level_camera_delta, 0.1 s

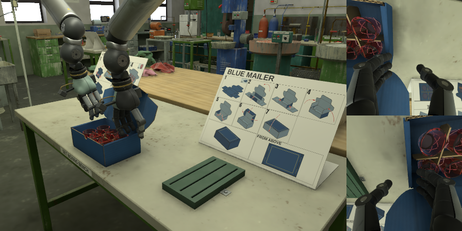R -131 345 824, 15 99 5, -69 7 72, 54, tips 0 -37 145, 23 35 147, 0 35 147, -23 35 146. L -320 334 1006, 12 97 21, -72 -6 69, 55, tips 0 37 145, 23 -36 147, 0 -36 147, -23 -35 147. Base. Camera 1220, 0 33 94, 100 1 0

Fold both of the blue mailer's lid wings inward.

R497500500507499493501t500499500i500500500m500500501r500500501 L515503486502500498501t500500500i500500500 B500500500
